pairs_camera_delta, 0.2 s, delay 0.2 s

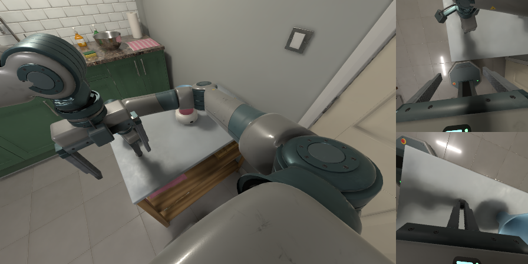R -300 97 692, 0 66 75, -73 -51 45, 13. L -210 78 393, 0 66 75, 79 -47 41, 128. Base. Camera 618, 0 -66 -76

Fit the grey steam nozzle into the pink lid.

R: position x=+30 y=-29 z=-13 rotation rx=+0.0 ry=-0.1 rz=+0.1 grip=-4 | L: position x=+0 y=+0 z=+0 rotation rx=+0.0 ry=+0.0 rz=+0.0 | base forward=+0 left=+0 turn_left=+0.0
